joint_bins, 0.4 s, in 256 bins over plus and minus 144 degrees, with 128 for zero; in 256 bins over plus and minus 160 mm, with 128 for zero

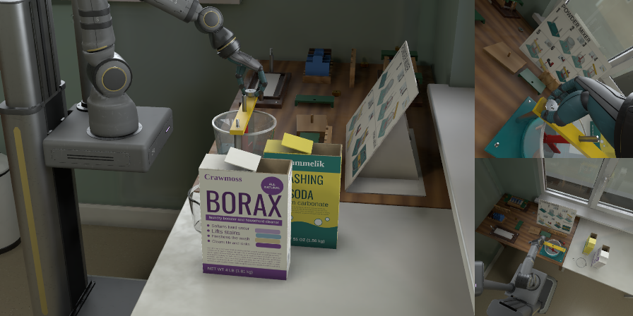R joints -32 -13 -21 132 -26 27 32, 425 53 176, -1 0 -100, 100 -3 -1, 20, tips 14 24 104, 19 55 106, 4 57 105. Torso joints 485. Base. Camera 692 -1731 821, -15 89 -42, 99 16 -1

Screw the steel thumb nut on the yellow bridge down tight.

131 140 139 116 123 155 171 18 127 128 128 128 128 128 128 128 128 128 128 128 128
